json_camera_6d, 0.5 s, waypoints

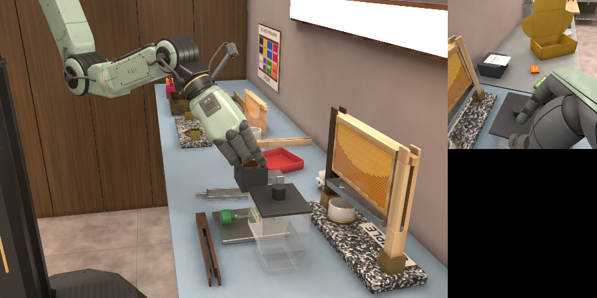R 68 11 860, 55 69 46, 16 45 -88, 7, tips 20 37 148, 21 75 150, 8 52 89, -13 49 79. Camera 1348, -1 -93 -37
{"arm": {"position": [0.068, 0.011, 0.860], "rotation": [0.817, -0.560, -0.138, 0.164, 0.455, -0.875], "gripper": 0.007, "thumb": [0.020, 0.037, 0.148], "index": [0.021, 0.075, 0.150], "middle": [0.008, 0.052, 0.089], "ring": [-0.013, 0.049, 0.079]}}

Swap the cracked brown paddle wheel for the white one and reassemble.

{"arm": {"position": [0.037, -0.007, 0.915], "rotation": [0.881, -0.449, -0.151, 0.132, 0.540, -0.831], "gripper": 0.000, "thumb": [0.021, 0.051, 0.144], "index": [0.023, 0.061, 0.146], "middle": [0.008, 0.052, 0.084], "ring": [-0.013, 0.049, 0.074]}}
